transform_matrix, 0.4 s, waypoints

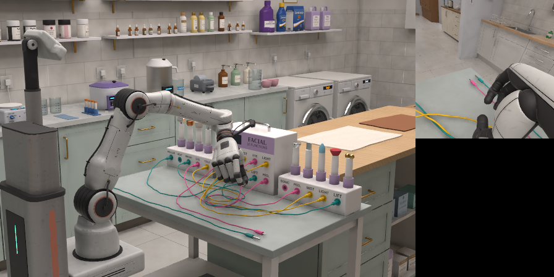R 530 -260 104, 10 -41 -91, -84 -52 14, 13, tips 24 42 155, 25 91 156, 9 62 105, -14 57 93, -30 56 84. Base. Camera -1011 -1597 746, 69 69 -22, 70 -71 0
matrix: 0.527 -0.844 0.096 0.530 -0.754 -0.517 -0.405 -0.260 0.392 0.141 -0.909 0.104; gripper: 0.013; thumb: 0.024 0.042 0.155; index: 0.025 0.091 0.156; middle: 0.009 0.062 0.105; ring: -0.014 0.057 0.093; little: -0.030 0.056 0.084
base: 0.000 0.000 0.000

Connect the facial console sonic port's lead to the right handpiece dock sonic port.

matrix: 0.114 -0.987 -0.116 0.448 -0.901 -0.054 -0.430 -0.393 0.418 0.154 -0.895 0.069; index: 0.024 0.091 0.156; little: -0.030 0.055 0.084
